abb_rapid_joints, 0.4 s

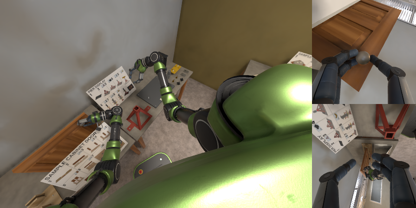R joints 11 30 88 54 -79 167, 675 -161 373, -1 63 -77, -91 -33 -27, 36, tips 0 -27 146, 12 26 146, -12 26 147. L joints -23 13 76 -107 -108 -76, 553 270 287, 27 89 -37, -20 43 88, 22, tips 0 20 145, 12 -21 146, -12 -18 146. Torso joints 730. Base. Camera 94 -34 960, 45 -25 -86, -48 -88 0
T_ROB_R: MoveAbsJ [11.1,29.6,87.8,54.3,-79.0,166.6], vmax, fine, tool0;
T_ROB_R: g_MoveTo 36.0;
T_ROB_R: Set_thumb [0.0,-27.2,145.8];
T_ROB_R: Set_index [11.5,25.9,146.3];
T_ROB_R: Set_middle [-11.5,25.9,146.7];
T_ROB_L: MoveAbsJ [-22.9,12.5,76.1,-106.9,-107.7,-76.0], vmax, fine, tool0;
T_ROB_L: g_MoveTo 22.3;
T_ROB_L: Set_thumb [0.0,19.8,145.0];
T_ROB_L: Set_index [11.5,-21.4,146.5];
T_ROB_L: Set_middle [-11.5,-17.8,146.5];
Set_torso [729.7];
Set_base [0.0,0.0,0.0];

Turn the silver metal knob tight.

T_ROB_R: g_MoveTo 35.7;
T_ROB_R: Set_thumb [0.0,-27.2,145.9];
T_ROB_R: Set_index [11.5,26.4,146.2];
T_ROB_R: Set_middle [-11.5,26.4,146.6];
T_ROB_L: MoveAbsJ [-22.0,10.9,85.0,-97.6,-107.4,-74.2], vmax, fine, tool0;
T_ROB_L: g_MoveTo 31.7;
T_ROB_L: Set_thumb [0.0,25.3,145.2];
T_ROB_L: Set_index [11.5,-27.3,146.6];
T_ROB_L: Set_middle [-11.5,-24.6,146.7];
Set_base [0.0,0.2,0.0];
